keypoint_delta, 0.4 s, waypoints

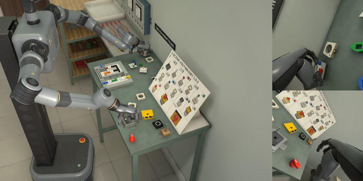R -33 1149 1012, 18 93 -31, 96 -10 25, 39, tips 17 8 116, 27 84 117, 6 44 75, -13 40 67. L 58 1273 1815, 6 90 43, -99 10 -7, 10, tips 17 -27 107, 25 -64 108, 6 -44 71, -13 -41 62. Camera 1292, 0 67 74, 100 1 0

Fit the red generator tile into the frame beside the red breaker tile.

R500500500505500501496501499t500500500i500500500m500500499r500500500 L500490500505499500496500499t500499500i500502500m500500497r500499498
